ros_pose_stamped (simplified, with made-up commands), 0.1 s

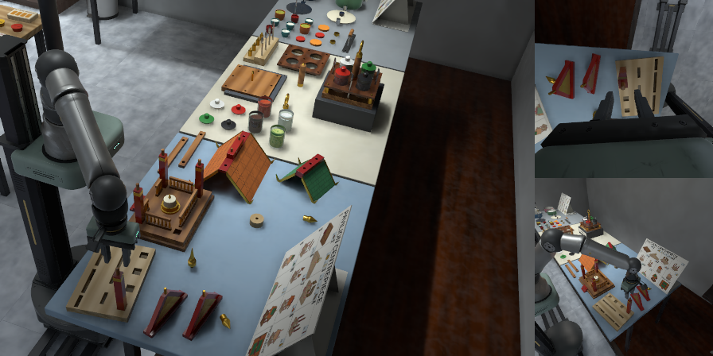R 466 -429 1074, 0 1 -100, -99 -16 0, 37. Base. Camera 990 -1183 2149, -17 73 -66, 95 31 10
pose: {position: {x: 0.4657, y: -0.4287, z: 1.0737}, orientation: {x: -0.763, y: 0.647, z: 0.005, w: 0.004}}
gripper: {position: 0.0369}
base: {forward: 0.0000, left: 0.0000, turn_left: 0.000}

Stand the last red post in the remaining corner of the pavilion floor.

pose: {position: {x: 0.4684, y: -0.4353, z: 1.0613}, orientation: {x: -0.763, y: 0.647, z: 0.002, w: 0.003}}
base: {forward: 0.0000, left: 0.0001, turn_left: 0.000}
